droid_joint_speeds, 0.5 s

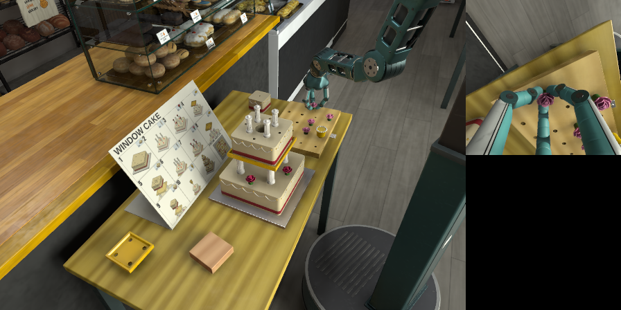R joints 15 8 70 -19 -42 -149, 461 -129 17, 0 0 -100, -81 58 0, 11, tips 0 -10 152, 13 7 152, -14 8 152. Torso joints 835. Base. Camera -256 841 782, 61 -46 -65, -65 -76 -7

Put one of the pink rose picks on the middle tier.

[-0.02, -0.10, 0.57, 0.19, -0.44, -0.33, 1.00, 0.000, 0.000, 0.000, 0.000, 0.000, 0.000, 0.000, 0.000, 0.000, 0.000, 0.000, 0.000, 0.000]
